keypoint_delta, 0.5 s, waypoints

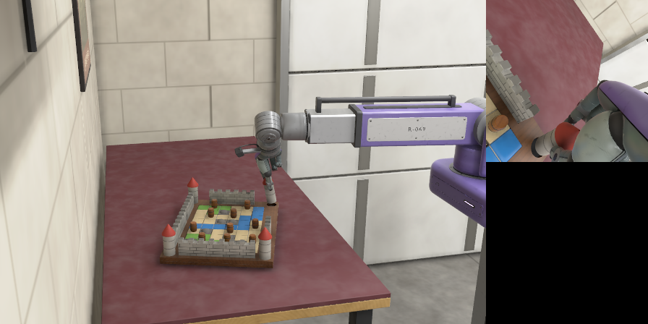R 70 583 1559, 20 98 3, -16 0 99, 7, tips 15 29 122, 15 69 122, 7 33 73, -8 30 66, -17 31 58. Base. Camera 672, 0 32 95, 100 1 0

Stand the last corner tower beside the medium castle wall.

R497508505505497497507499484t501506499i501495499m500500501r500500498l501500501 B500500500
